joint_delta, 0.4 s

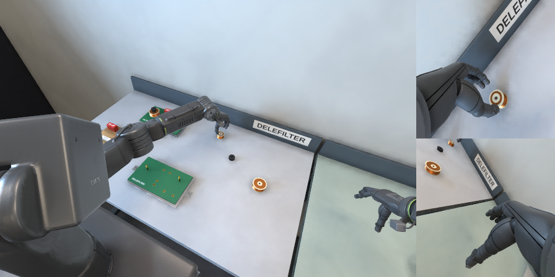R joints 115 79 -118 81 116 -56 -36, 524 -473 152, 0 0 -100, 86 50 0, 81, tips 13 -10 103, 18 89 104, 3 90 105, -11 90 102, -24 88 86. L joints 74 9 -66 39 55 -53 15, 734 84 50, 0 0 -100, -97 25 0, 43, tips 12 -11 105, 20 -67 105, 5 -67 105, -8 -34 56, -18 -32 50. Torso joints 698. Base. Camera 63 -176 731, 62 30 -72, 46 -89 2

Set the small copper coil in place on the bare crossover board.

L479473502441497539473488t500494500i500507500m500508500r500500500l499500499 B500500500
